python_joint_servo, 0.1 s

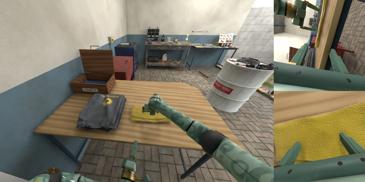R joints 57 13 -58 69 52 -85 73, 634 -105 846, 47 1 -88, -3 -100 -3, 101. L joints 37 18 -107 91 -34 -101 53, 395 7 815, 97 -23 -2, -2 1 -100, 57. Torso joints 343. Base. Head 0 36. Camera 152 0 1395, 81 0 -59, 0 -100 0
right.servo_j([0.994, 0.231, -1.007, 1.200, 0.905, -1.486, 1.269])
right.gripper.move(0.101)
left.servo_j([0.647, 0.308, -1.862, 1.584, -0.596, -1.756, 0.931])
left.gripper.move(0.057)
torso.move(0.343)
base.move(0.000, 0.000, 0.000)
head.move(0.001, 0.630)

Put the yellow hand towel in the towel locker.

right.servo_j([0.989, 0.227, -1.011, 1.191, 0.885, -1.471, 1.276])
left.servo_j([0.648, 0.302, -1.865, 1.561, -0.612, -1.753, 0.946])
